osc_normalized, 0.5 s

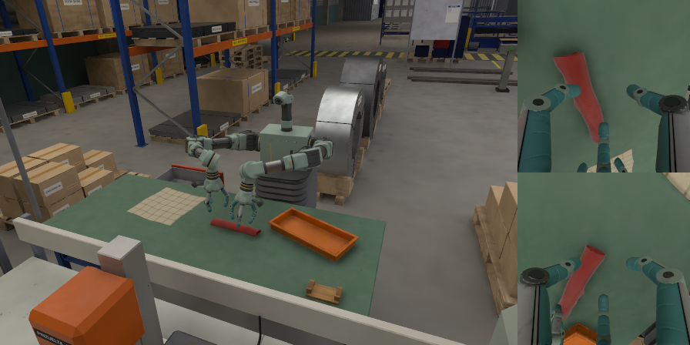R 547 -211 944, 0 0 -100, -99 13 0, 75, tips 0 -46 147, 39 23 147, -40 23 147. L 618 -50 930, 24 -14 -96, 96 20 22, 76, tips 0 46 146, 40 -23 146, -40 -23 146. Base. Camera 1850 511 1814, -84 -32 -43, -34 94 -3

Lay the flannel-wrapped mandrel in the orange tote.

[0.100, 0.152, -0.045, 0.000, 0.005, -0.027, -0.07, 0.000, 0.000, 0.000, 0.000, 0.000, 0.000, 0.000, 0.000, 0.000, -0.100, 0.139, 0.016, 0.208, 0.248, -0.395, -0.07, 0.000, 0.000, 0.000, 0.000, 0.000, 0.000, 0.000, 0.000, 0.000, 0.000, 0.000, 0.000]
